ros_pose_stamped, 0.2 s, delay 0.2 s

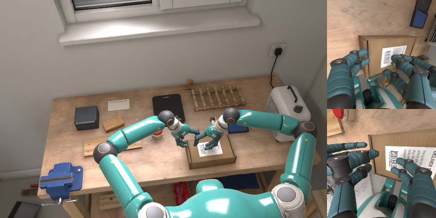R 430 -32 991, 1 50 -87, 0 -87 -50, 49, tips 0 -31 146, 12 41 148, -12 29 147. L 463 10 989, 1 -51 -86, 1 -86 51, 51, tips 0 31 146, 12 -39 147, -12 -35 147. Base. Camera -310 202 2194, 64 -5 -77, -13 -99 -4
right_pose: {position: {x: 0.4302, y: -0.0316, z: 0.9910}, orientation: {x: -0.966, y: 0.002, z: -0.003, w: 0.259}}
right_gripper: {position: 0.0489}
right_thumb: {thumb_x: 0.0000, thumb_y: -0.0309, thumb_z: 0.1458}
right_index: {index_x: 0.0115, index_y: 0.0410, index_z: 0.1483}
right_middle: {middle_x: -0.0115, middle_y: 0.0291, middle_z: 0.1471}
left_pose: {position: {x: 0.4632, y: 0.0096, z: 0.9891}, orientation: {x: 0.965, y: 0.006, z: 0.003, w: 0.262}}
left_gripper: {position: 0.0508}
left_thumb: {thumb_x: 0.0000, thumb_y: 0.0311, thumb_z: 0.1456}
left_index: {index_x: 0.0115, index_y: -0.0387, index_z: 0.1469}
left_middle: {middle_x: -0.0115, middle_y: -0.0348, middle_z: 0.1467}
base: {forward: 0.0000, left: 0.0000, turn_left: 0.000}

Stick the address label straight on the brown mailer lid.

right_pose: {position: {x: 0.4149, y: -0.1184, z: 1.0287}, orientation: {x: -0.974, y: -0.003, z: -0.028, w: 0.223}}
right_gripper: {position: 0.0505}
right_thumb: {thumb_x: 0.0000, thumb_y: -0.0331, thumb_z: 0.1456}
right_index: {index_x: 0.0115, index_y: 0.0340, index_z: 0.1470}
right_middle: {middle_x: -0.0115, middle_y: 0.0330, middle_z: 0.1470}
left_pose: {position: {x: 0.4230, y: 0.0511, z: 1.0416}, orientation: {x: 0.976, y: -0.001, z: 0.037, w: 0.213}}
left_gripper: {position: 0.0506}
left_thumb: {thumb_x: 0.0000, thumb_y: 0.0333, thumb_z: 0.1454}
left_index: {index_x: 0.0115, index_y: -0.0335, index_z: 0.1465}
left_middle: {middle_x: -0.0115, middle_y: -0.0336, middle_z: 0.1468}
base: {forward: -0.0001, left: -0.0002, turn_left: 0.000}
